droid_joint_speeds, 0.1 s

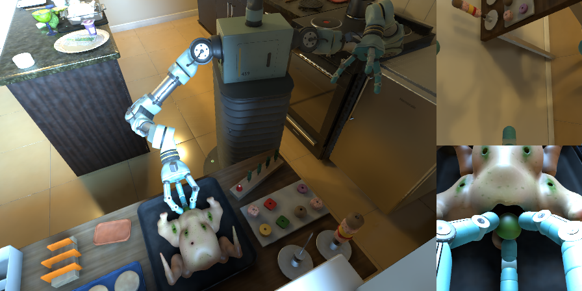R joints 28 54 -20 112 -155 62 -54, 612 -341 54, 86 19 -47, -4 -90 -44, 26, tips 0 -21 146, 18 10 146, -19 11 146. L joints 29 81 20 144 -106 91 -115, 360 280 264, 68 -44 -58, -71 -61 -36, 142, tips 0 82 147, 71 -41 147, -71 -41 147. Torso joints 288. Base. Camera 1000 -273 739, -67 7 -74, 15 99 -4

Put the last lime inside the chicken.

[0.00, 0.00, 0.00, 0.00, 0.00, 0.00, 0.00, 0.79, 0.000, 0.000, 0.000, 0.000, 0.000, 0.000, 0.000, 0.000, 0.000, 0.00, 0.00, 0.00, 0.00, 0.00, 0.00, 0.00, 0.00, 0.000, 0.000, 0.000, 0.000, 0.000, 0.000, 0.000, 0.000, 0.000, 0.000, 0.000, 0.000, 0.00]
